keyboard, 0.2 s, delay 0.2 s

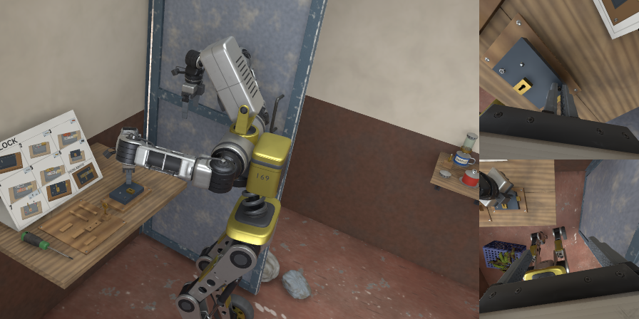R -74 853 1693, 0 100 0, 28 0 96, 110. L -286 1137 1565, 1 100 0, -17 0 99, 8. Base. Camera 2005, 8 53 85, 99 -14 0

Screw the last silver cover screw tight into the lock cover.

L> r1 e25 x8
